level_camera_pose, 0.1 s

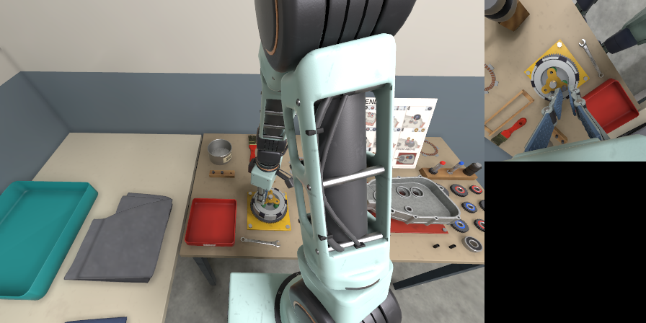R 68 631 362, -1 100 0, -43 0 -90, 16. Base. Camera 753, 0 77 63, 100 0 0
R517658341499600500457500410016 B500500500

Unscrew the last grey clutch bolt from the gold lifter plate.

R517658341500600500449500414016
